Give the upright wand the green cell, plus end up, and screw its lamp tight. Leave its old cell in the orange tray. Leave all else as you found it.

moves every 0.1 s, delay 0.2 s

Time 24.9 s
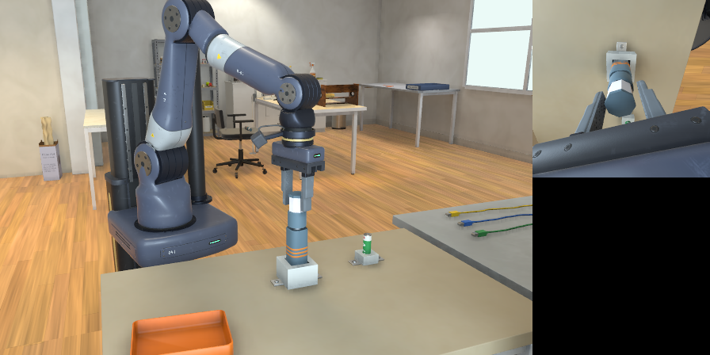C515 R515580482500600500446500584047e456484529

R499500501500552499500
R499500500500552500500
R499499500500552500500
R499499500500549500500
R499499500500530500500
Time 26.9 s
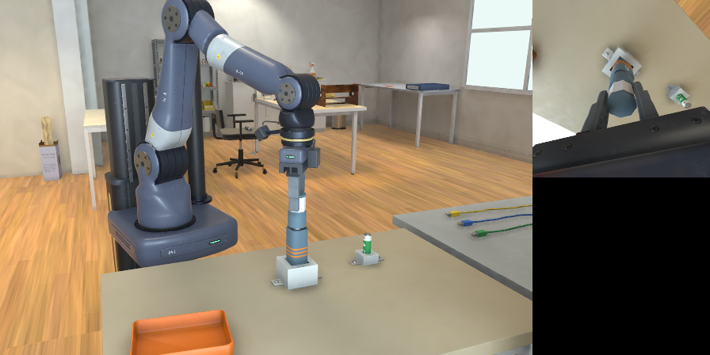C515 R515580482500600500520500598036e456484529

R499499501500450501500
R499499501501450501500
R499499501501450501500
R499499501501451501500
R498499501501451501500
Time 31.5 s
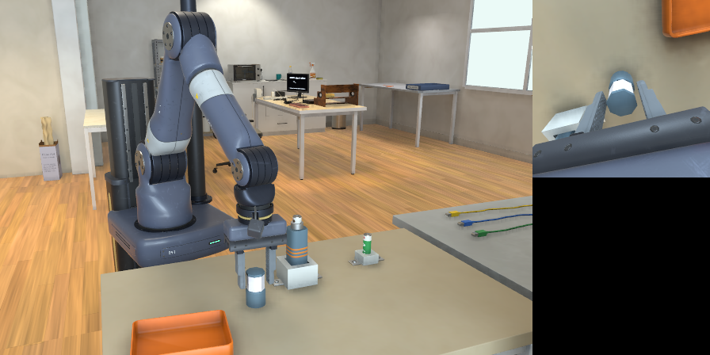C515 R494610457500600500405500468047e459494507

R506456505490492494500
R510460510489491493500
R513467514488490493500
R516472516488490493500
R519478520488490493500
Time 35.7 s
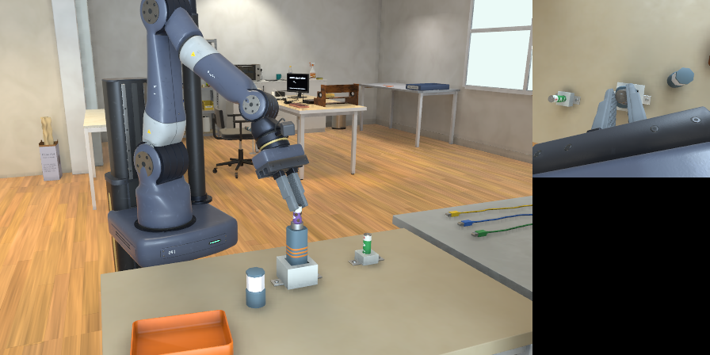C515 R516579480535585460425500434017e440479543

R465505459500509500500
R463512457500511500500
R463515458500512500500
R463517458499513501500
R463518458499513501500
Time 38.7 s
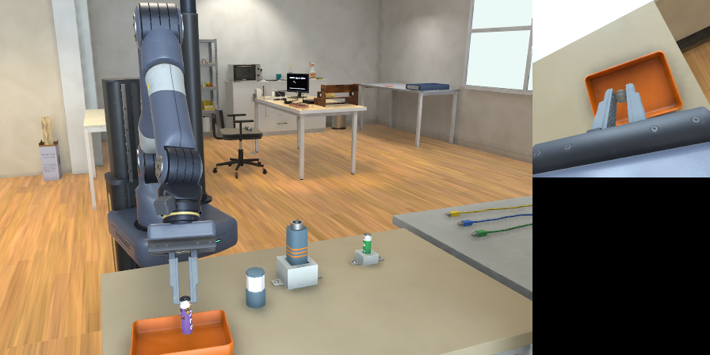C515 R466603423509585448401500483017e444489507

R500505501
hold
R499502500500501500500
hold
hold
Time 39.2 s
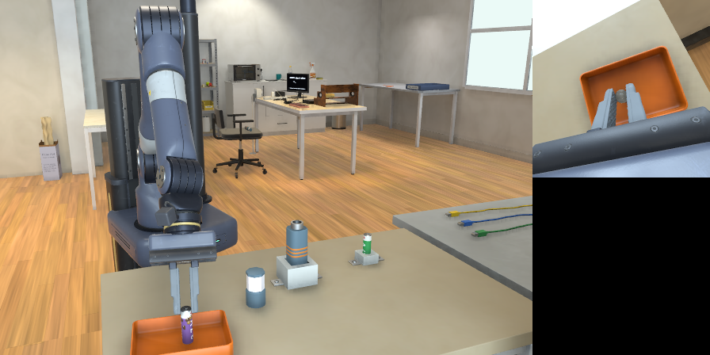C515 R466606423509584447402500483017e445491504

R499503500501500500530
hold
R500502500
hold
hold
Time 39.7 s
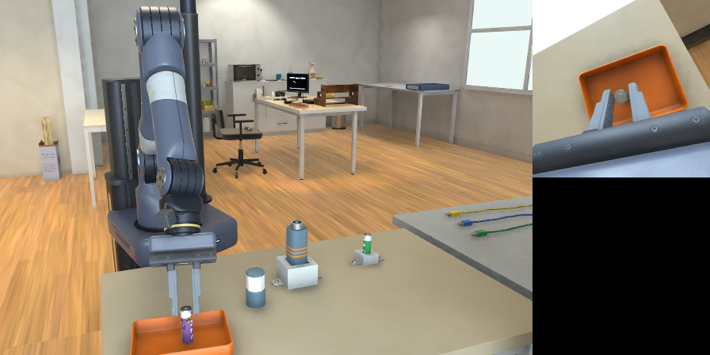C515 R466607423509585448401500483028e445491504

hold
R499496501
R501485502500499500500
R505473505500498500500
R518471516500495500500
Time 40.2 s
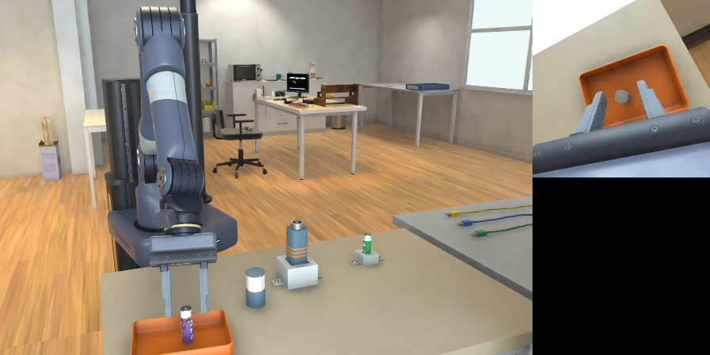C515 R466607423509585448401500483047e445491504

R530475527500492500500
R538482533500490500500
R540488535500489500500
R542491536500488500500
R542494536500488500500
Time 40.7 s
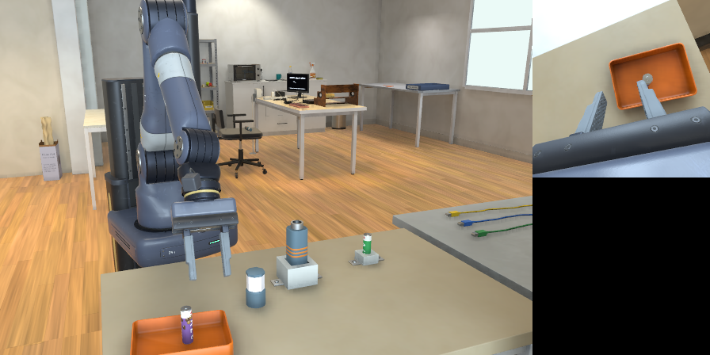C515 R478594433515585449404500473047e445485518

R542496537500487500500
R542498537501486500500
R543498537501486499500
R542499537500486499500
R542500538500485499500
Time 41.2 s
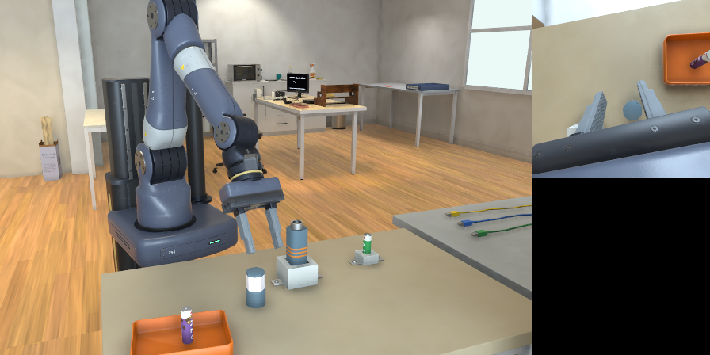C515 R501591453526585453413499451047e448482527

R542501538501485500500
R542502537501486500500
R542503537500486499500
R542504537500486499500
R541504537501487500500
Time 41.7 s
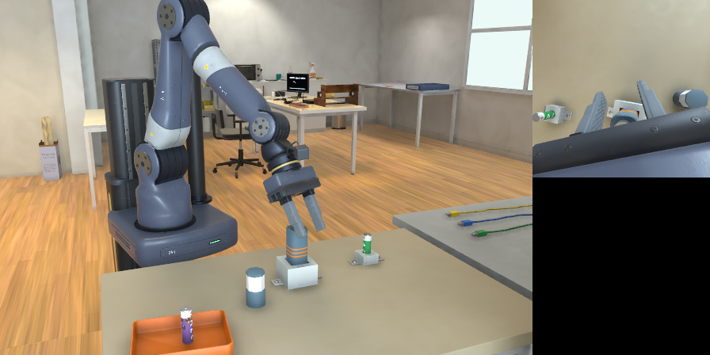C515 R525591473537585462429499430047e454483532

R541506537501488500500
R540507536500488499500
R538508534500490499500
R534509531501492499500
R527511524501493500500
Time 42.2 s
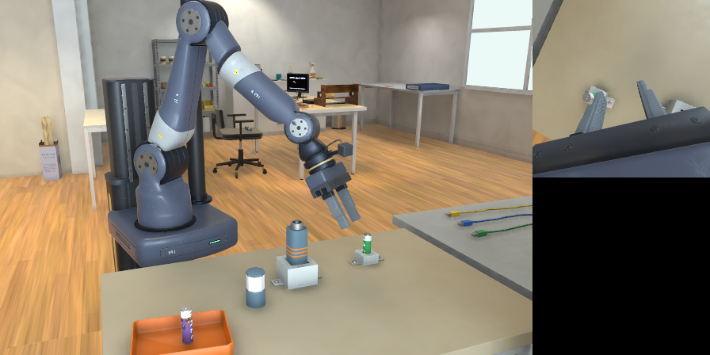C515 R547594493545585472448499415047e464486534

R518511516500495500500
R509507508
hold
R498500500
hold
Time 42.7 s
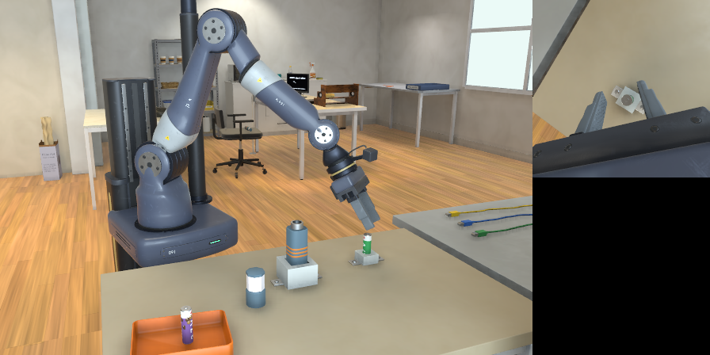C515 R561599504547585477457499410047e474490535

R499501500
R497508500
R495516500
R494518500
R496512500
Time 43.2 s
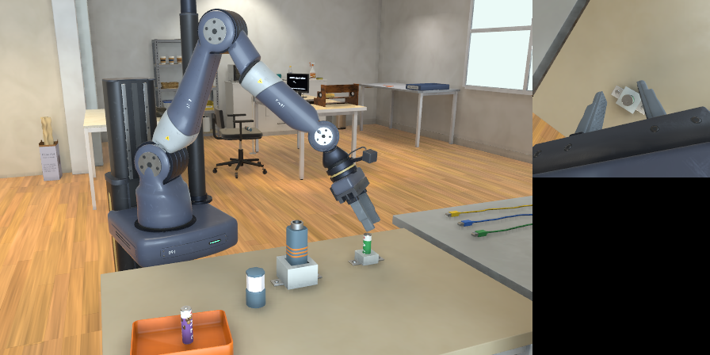C515 R560600504548585477457500410047e475491535

R497506500
R498502500
hold
hold
hold
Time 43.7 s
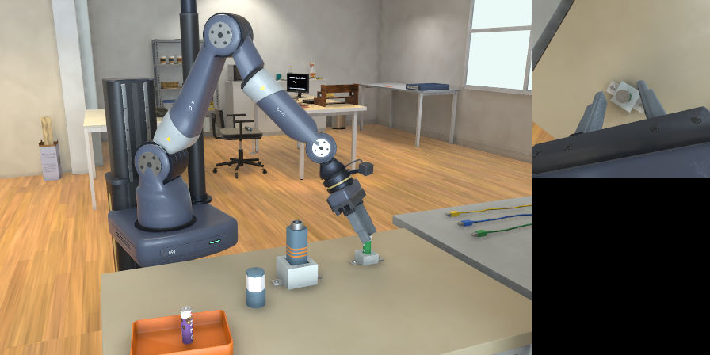C515 R559607504548585477457500410047e478493534

hold
R498498499
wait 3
R499499499500500499460
R499499499500500499460
R499500500500500500460
hold
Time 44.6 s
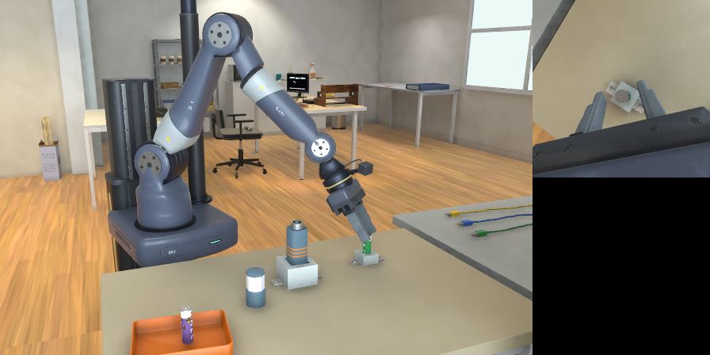C515 R558606504548584477457500410047e477493534

R499499500
hold
R499499500500500500463
hold
hold
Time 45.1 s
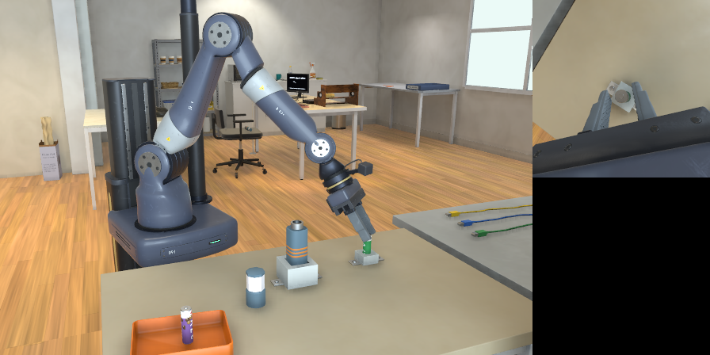C515 R558606504548585477457500410028e478493534

hold
R498492500
R498480499
R492468495501503501500
R481460489502506502500
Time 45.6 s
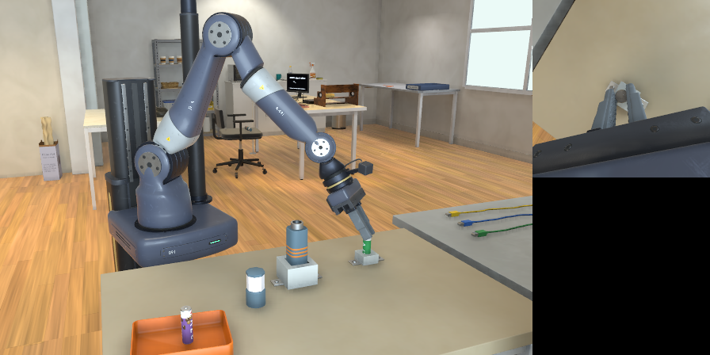C515 R558605504548585477457499410017e477492534

R471459483503509503500
R465463479504511505500
R462467476504512505500
R459468475504512506500
R459472475503512506500
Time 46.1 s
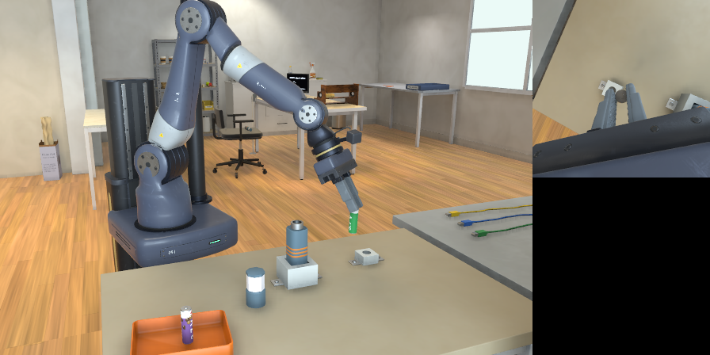C515 R547586497541588475446501416017e460484537

R459474474503512505500
R462480476503510504500
R466485479502508504500
R474493484501506503500
R481501488501504502500
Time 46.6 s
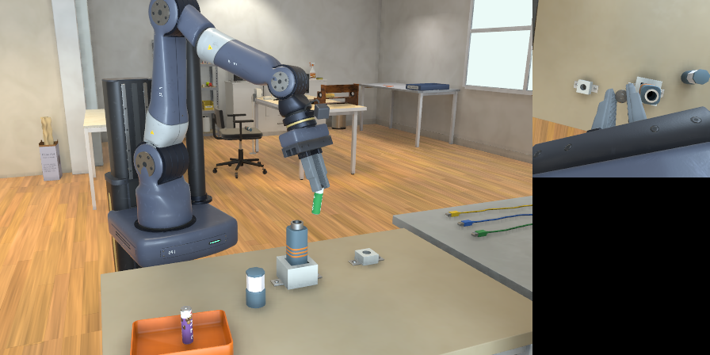C515 R526571484528592474430502429017e445480540

R488505493501502501500
hold
hold
R499500500
hold
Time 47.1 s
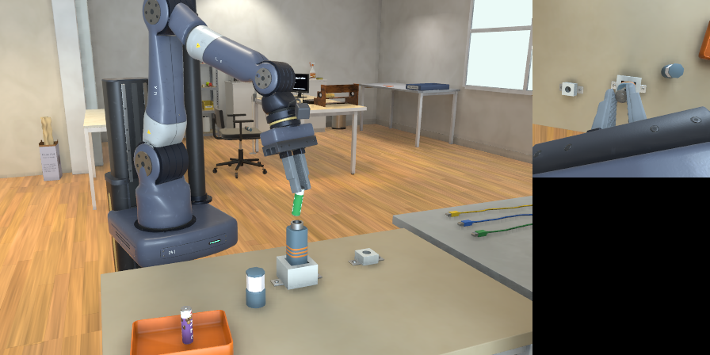C515 R517571479524594474425501434017e443479540

hold
hold
R500500500
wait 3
R499504500
R499509500500501501500
R499509500
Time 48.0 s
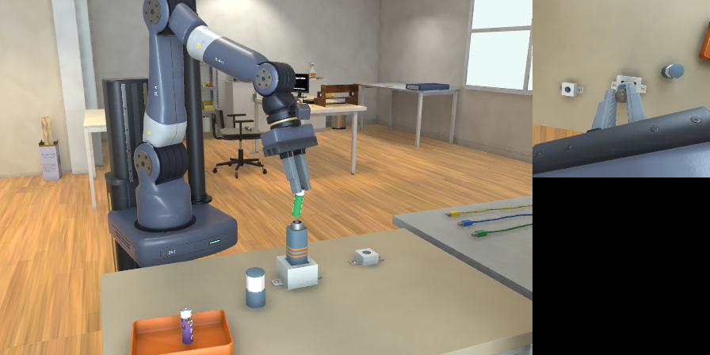C515 R518571479523594474425501434017e443479540

R500506500500500500500
R500503499498499498500
R500501499497500497500
R498501502494500494500
R496501504491500492500
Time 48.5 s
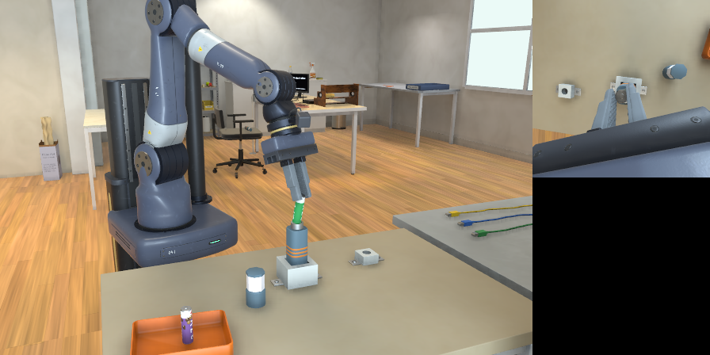C515 R518575478524593473425500434017e444480539

R494501505491500492500
R495502504493500493500
R498502502496500496500
R499500501
hold
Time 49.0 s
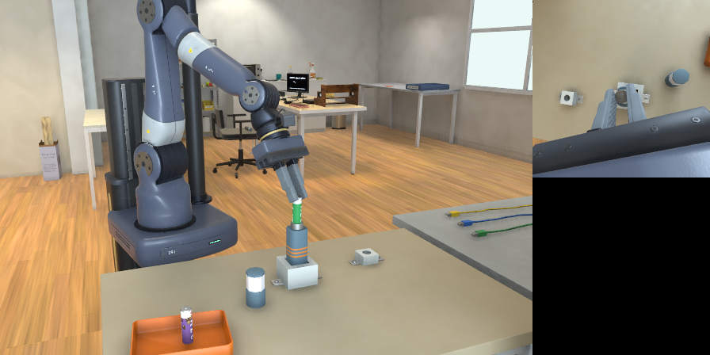C515 R516576480535585460425500434017e439479543

hold
R499506500
R499513500
R500516500
R500517500
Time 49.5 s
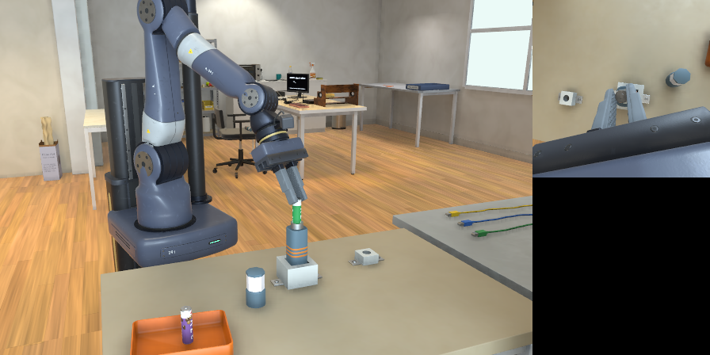C515 R516578481535585460425500434017e439479543

R499515500
R499511500
R499507500
R499505500
hold
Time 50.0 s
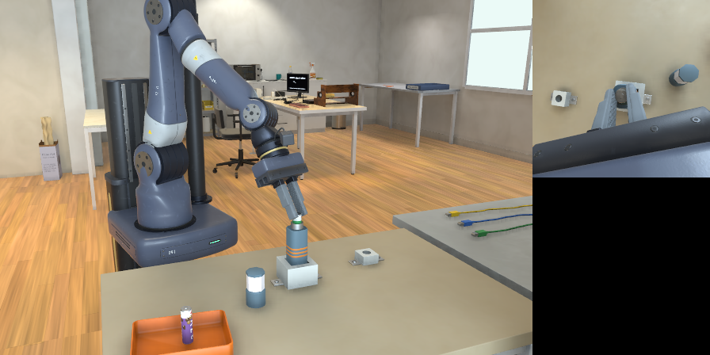C515 R516586481535585460425500434017e444480540

hold
R499500500500500500537
hold
hold
hold
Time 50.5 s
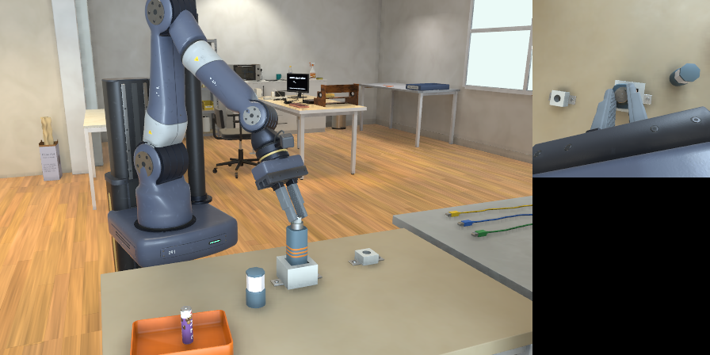C515 R516587481535585460425500434023e444480539

hold
hold
R499497499
R498485498502501501500
R494475494504503502500
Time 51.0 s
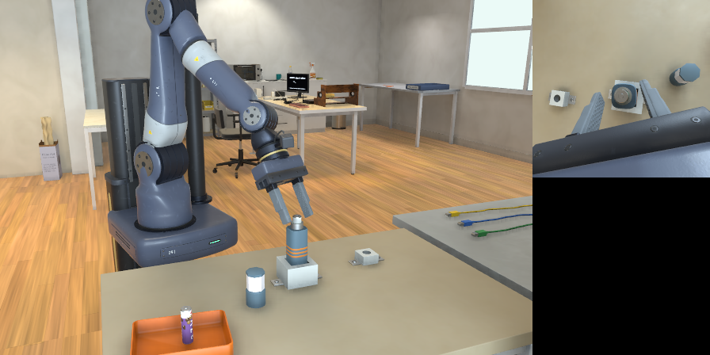C515 R516587481535585460425500434054e444480539

R484480484508507505500
R476493474512509507500
R474504471513510508500
R475512474513511508500
R477517476513511508500
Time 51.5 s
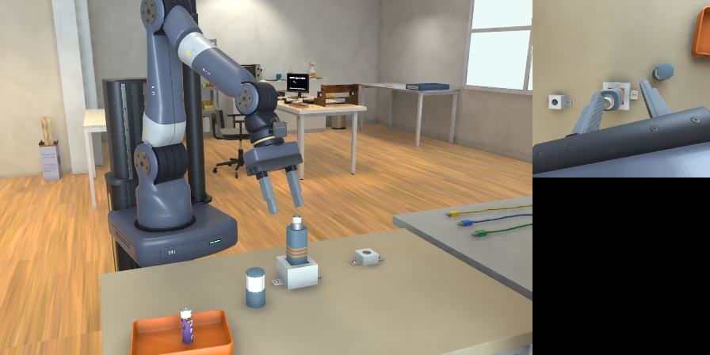C515 R509579472525592469418503443054e442479539

R479520478513511508500
R479524480513511509500
R481528482513510508500
R486528487510508506500
R491525493507506504500
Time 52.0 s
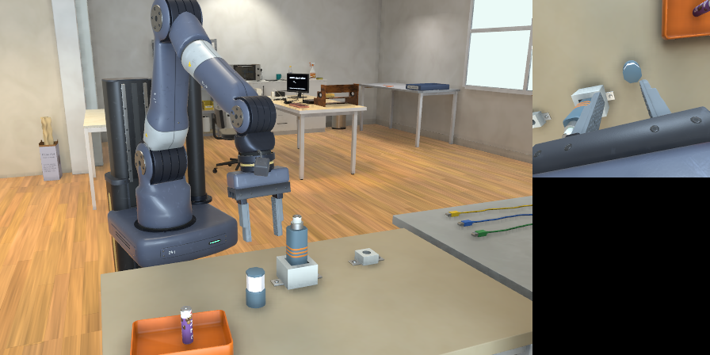C515 R497590461506599491408502461054e450484524

R496514498503503503500
R499504500
R499500501500500500500
hold
hold
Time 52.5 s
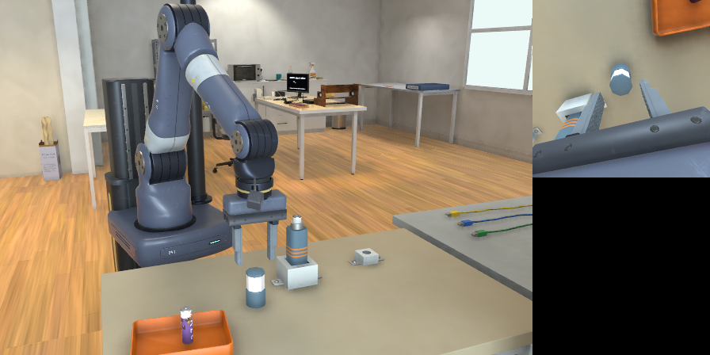C515 R494599458500600500405500468054e456489513

R500510500
R500520500
R500523500
R500520500
R499516500
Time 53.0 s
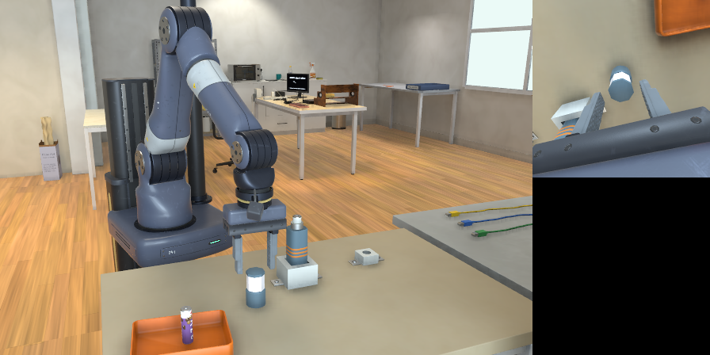C515 R494605458500600500405500468054e457491511

R499512501
R499506500
hold
hold
hold
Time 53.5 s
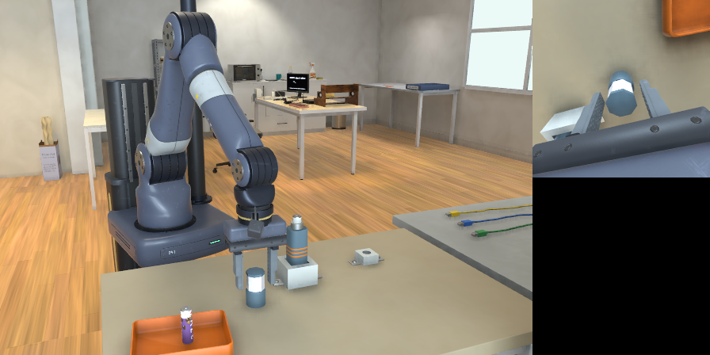C515 R494612458500600500405500468054e460494507

R499500501500501500460
R499500501500501500460
R500499501500500500460
R500499500500499500460
R499499500500500500463
hold
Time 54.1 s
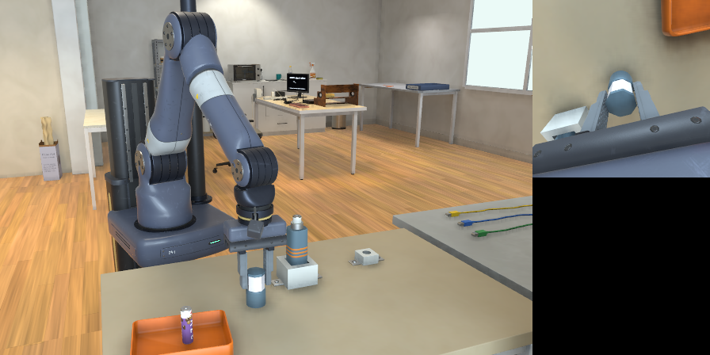C515 R494612458500600500405500468036e460494507

R499493501499500499500
R500481501499499499500
R502468504499497499500
R506458508499495499500
R510454514498494498500
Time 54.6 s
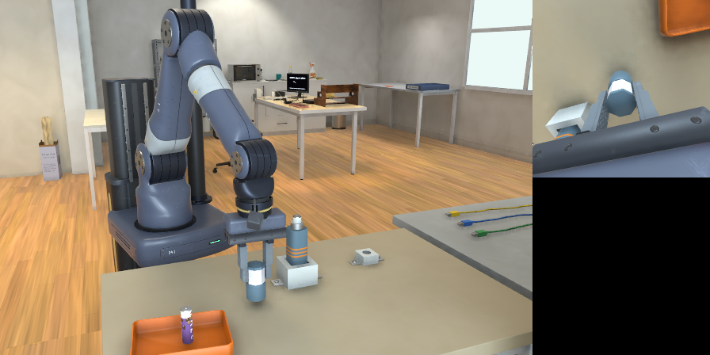C515 R494606458501600499405500468036e458492509

R514454518497493497500
R516457521497492496500
R519459524497492496500
R520463526497492497500
R520467527497492497500
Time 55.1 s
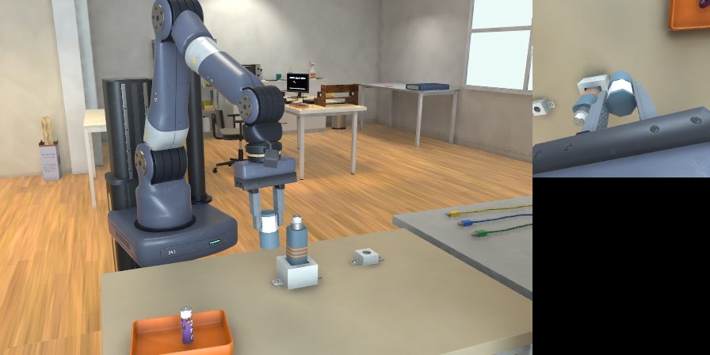C515 R502583467506600494411503455036e451484525

R519475525498494497500
R518483524499495498500
R515494519499496499500
R509506512499498499500
R503510506500499499500
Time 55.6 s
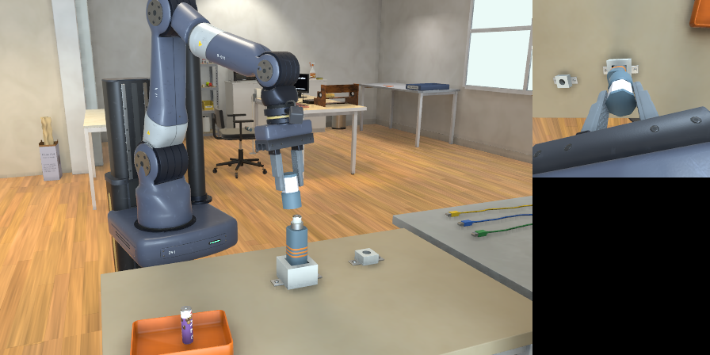C515 R513569480511599490417504445036e446480536

R500505502
hold
hold
R499507500
R499514500
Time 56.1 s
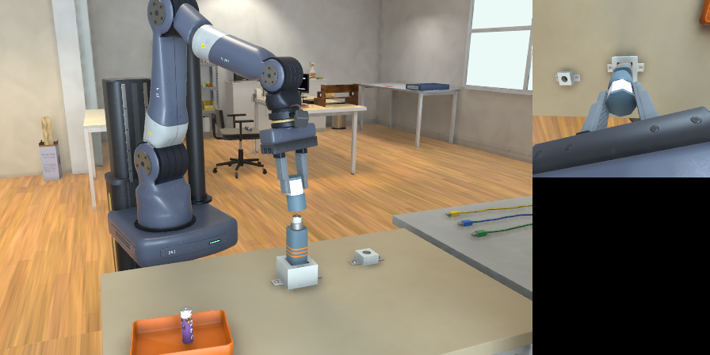C515 R514572483512599490418505444036e446480537

R498514501
R498510501
R498508501
R499505500
R501502499
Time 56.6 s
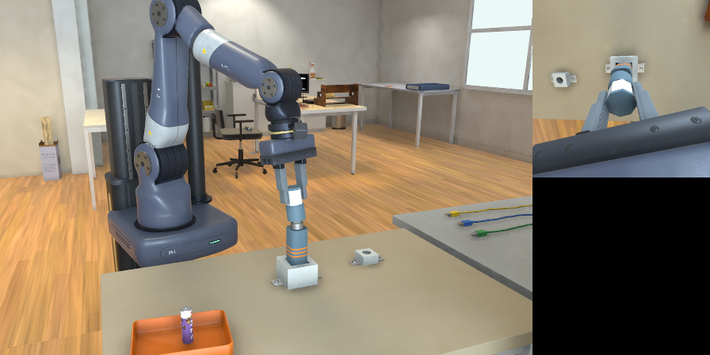C515 R514578483512599490418505444036e448481535

R502500498
R502501498501500501500
R501502499502500503500
R501502499504500505500
R501501498506500507500
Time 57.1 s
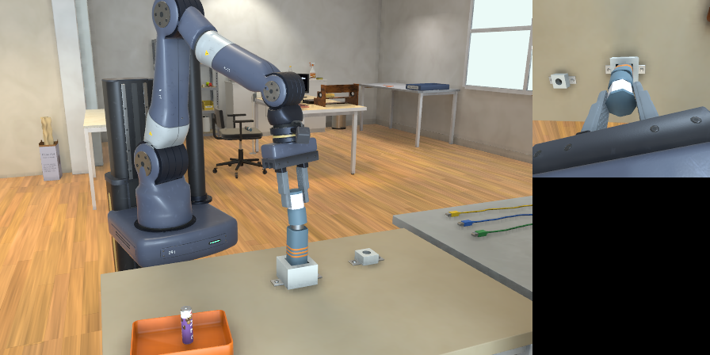C515 R515579482511599491418504444036e450481534

R501501498506500507500
R500502499504500505500
hold
hold
hold
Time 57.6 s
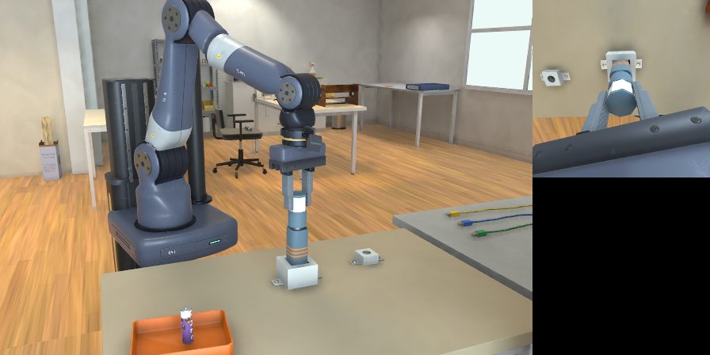C515 R516580481500600500417500444036e456484529

R499501500500523500500
R499501500500546500500
R499501500500553500500
R499501500500555500500
R499501500500555499500
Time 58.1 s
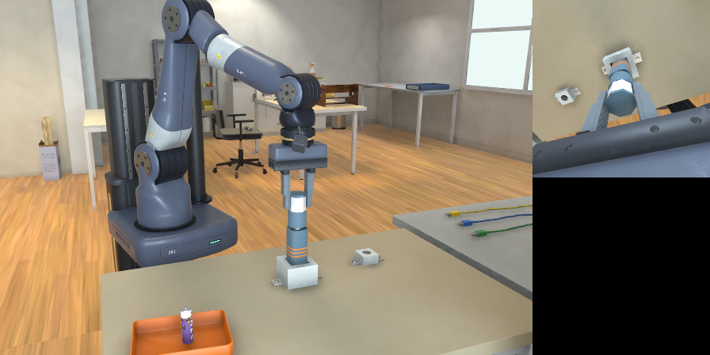C515 R515580482500600500401500483036e456484529

R499501500500554499500
R500501500500555499500
R500501500500556499500
R500501500500555499500
R499501500500555499500
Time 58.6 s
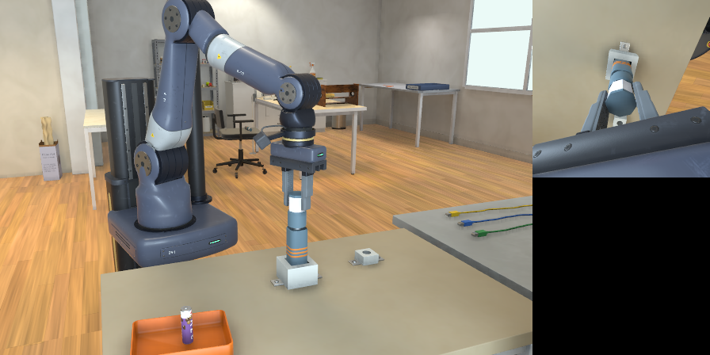C515 R515580482500600500435500576036e456484529

R499501500499556499500
R499501500499555499500
R500501500500556500500
R500501500500555500500
R499501500499555499500
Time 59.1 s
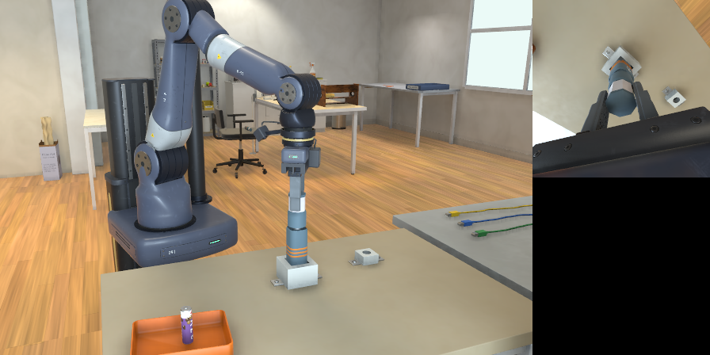C515 R515580482500600500532500595036e456484529

R499501500499556499500
R499501500500556500500
R499501500500555500500
R499501500499555500500
R499501500499555500500
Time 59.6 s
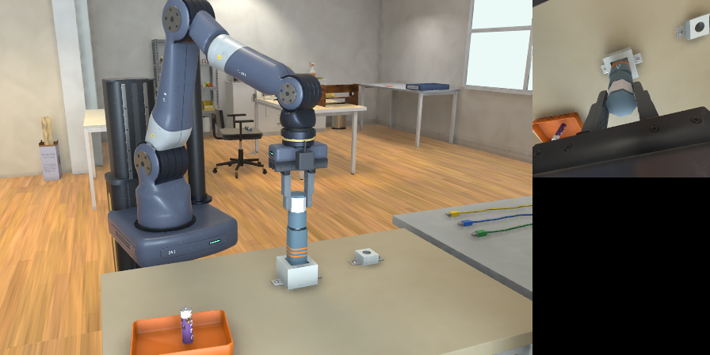C515 R516580482500600501598500522036e456484528

R499501500500555500500
R499501500500555499500
R499501500500556499500
R499501500500556500500
R499501500500555500500
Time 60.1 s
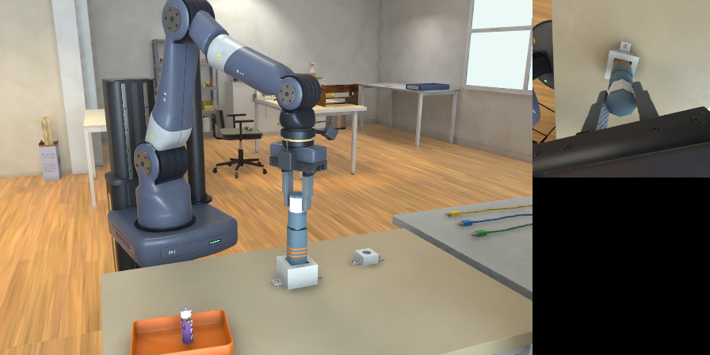C515 R515580482500600501569500427036e456484528

R499501500499555500500
R499501500499554500500
R499501500500551500500
R499501500500533500500
hold
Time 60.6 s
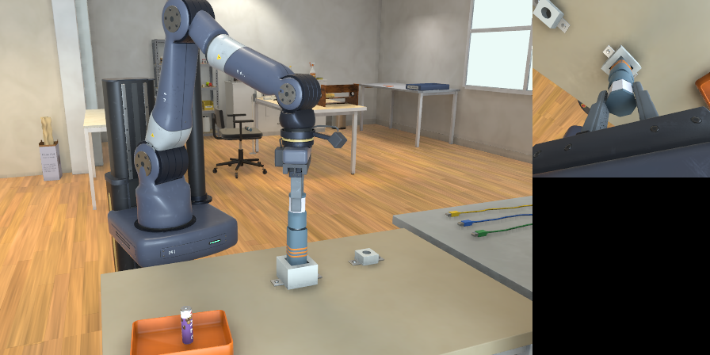C515 R515580482500600500473500404036e456484529

R499501500500502500500
hold
R499501500500500500511
hold
hold
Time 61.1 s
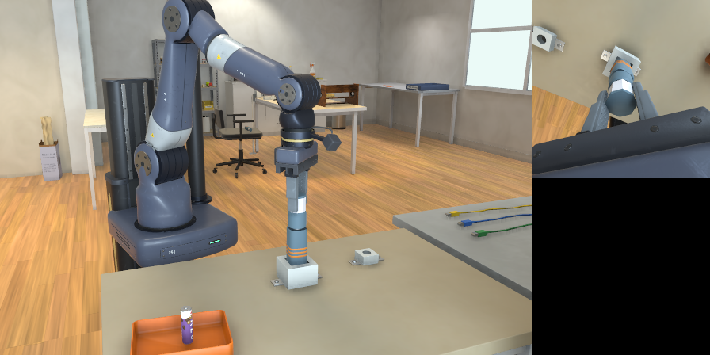C515 R515581482500600500455500411036e456484529

hold
R500499500500496500500
R500499500500478500500
R499499500500459500500
R499500500500451500500
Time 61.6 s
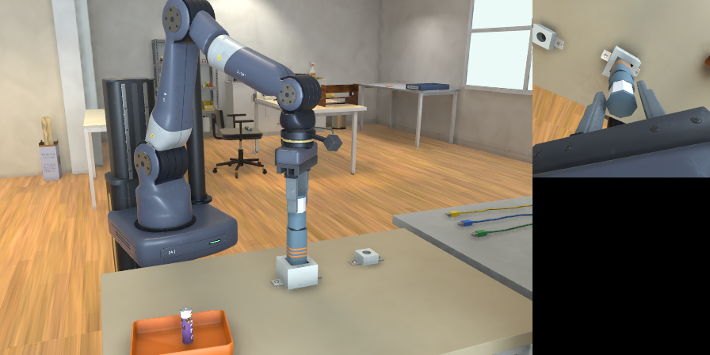C515 R516581482500600500462500408047e456484528

R499500500500448500500
R499500500500448500500
R499499500500448500500
R499499500500448500500
R499499501500448500500
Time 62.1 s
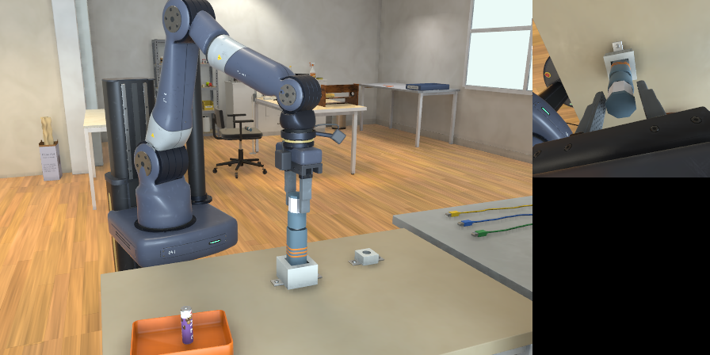C515 R516581482500600500552500414047e456484528

R499500501500448501500
R499500500500448501500
R499499500501448500500
R499499500501448500500
R499499500500448500500
